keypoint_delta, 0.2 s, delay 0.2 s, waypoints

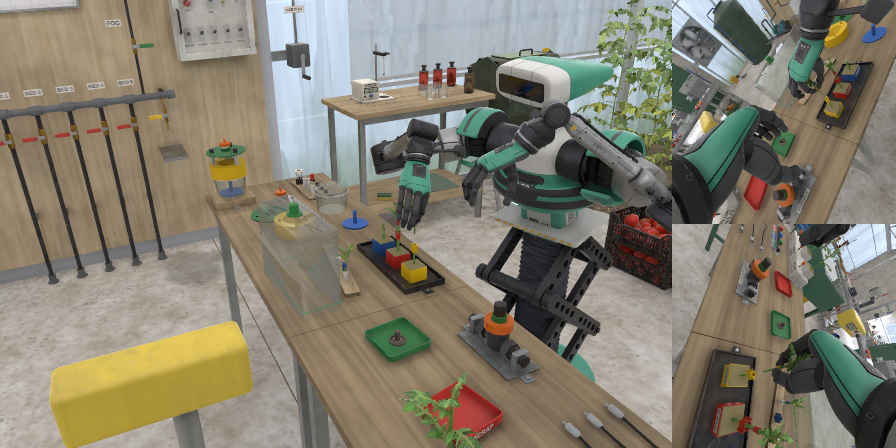R 164 563 1241, -24 97 1, -3 1 -100, 19, tips 22 42 123, 21 59 126, 4 93 125, -12 93 121, -27 95 107. L 314 464 1106, -6 100 -4, 98 5 -19, 58, tips 15 -10 124, 21 -83 126, 4 -83 126, -12 -84 122, -28 -85 109. Base. Camera 743, -2 42 91, 100 5 0

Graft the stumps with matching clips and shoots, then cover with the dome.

R500519500500501484501500514t500505498i499494498m500500500r500500500l500500500 L499500500497500501506501500t500500500i500500500m500500500r500500500l500499500 B500500500
